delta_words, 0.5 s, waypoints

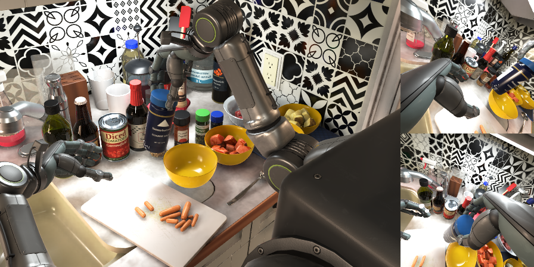R -73 513 874, -23 97 -9, -43 -2 90, 55, tips 18 17 148, 29 89 149, 8 91 149, -12 51 67, -26 50 60. L -220 653 791, 82 46 35, 41 -4 -91, 84, tips 18 -5 148, 25 -106 149, 5 -107 149, -15 -107 145, -32 -106 130. Camera 759, 1 58 81, 100 -2 0

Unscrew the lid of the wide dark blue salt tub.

R left 65 down 54 near 46 tipnear 1 cw 7 tipright 2 close 15t503539491i497481496m500481494r500500500l500500500 L right 64 down 14 away 28 close 1t500500500i500500500m500499500r500500500l499497499
